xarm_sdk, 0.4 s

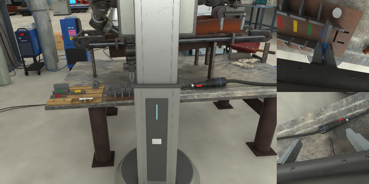R 356 -461 463, 0 0 -100, 0 100 0, 110. L 368 175 116, -1 0 -100, 13 -99 0, 6. Base. Camera -1046 3 678, 90 8 -42, 7 -100 -4
right.set_servo_cartesian([356.0, -461.3, 463.3, 180.0, 0.0, 180.0])
right.set_gripper_position(850)
left.set_servo_cartesian([367.6, 175.4, 115.8, -179.7, 0.5, 7.7])
left.set_gripper_position(45)
base.move(0.0, 0.0, 0.0)

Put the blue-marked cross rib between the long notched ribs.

right.set_servo_cartesian([355.6, -461.5, 463.3, 180.0, 0.0, 180.0])
left.set_servo_cartesian([367.6, 175.3, 109.7, -180.1, 0.1, 7.7])
left.set_gripper_position(2)
base.move(0.1, 0.1, 0.0)
